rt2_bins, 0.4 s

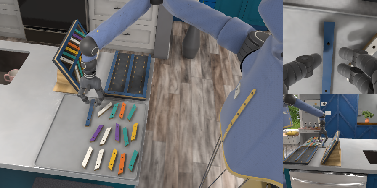R 807 -286 979, -1 -1 -100, -100 -5 1, 27, tips 0 -25 177, 15 24 178, -15 24 178. Base. Camera 483 885 2149, 4 -74 -67, -99 -11 6

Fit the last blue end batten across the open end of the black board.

0 130 128 120 128 128 130 211 128 128 128 128 128 128 128 128 128 128 128 128
